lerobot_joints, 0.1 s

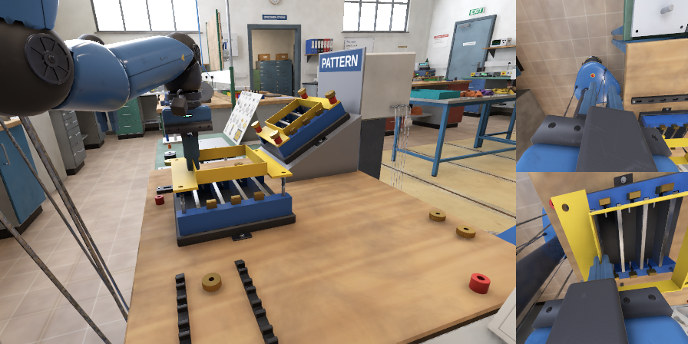R joints -24 -17 118 0 -101 -31, 306 -118 130, -1 0 -100, 82 -58 -1, 3. L joints 18 -13 122 0 -109 22, 335 299 173, 1 0 -100, 64 -77 1, 22. Torso joints 845. Base. Camera -64 -588 313, 74 58 -34, 60 -80 -4
{"right_j1.pos": -23.5, "right_j2.pos": -17.1, "right_j3.pos": 117.7, "right_j4.pos": 0.0, "right_j5.pos": -101.2, "right_j6.pos": -31.4, "right_grip.pos": 3, "left_j1.pos": 18.5, "left_j2.pos": -13.1, "left_j3.pos": 122.2, "left_j4.pos": 0.3, "left_j5.pos": -108.6, "left_j6.pos": 21.5, "left_grip.pos": 23, "t1.pos": 845.0, "forward.pos": 0.0, "left.pos": 0.0, "turn_left.pos": 0.0}

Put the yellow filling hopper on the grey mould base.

{"right_j1.pos": -24.2, "right_j2.pos": -17.3, "right_j3.pos": 117.8, "right_j4.pos": -0.6, "right_j5.pos": -100.4, "right_j6.pos": -30.8, "right_grip.pos": 0, "left_j1.pos": 18.5, "left_j2.pos": -13.0, "left_j3.pos": 122.2, "left_j4.pos": 0.3, "left_j5.pos": -108.6, "left_j6.pos": 21.5, "left_grip.pos": 23, "t1.pos": 845.1, "forward.pos": 0.1, "left.pos": -0.1, "turn_left.pos": 0.0}
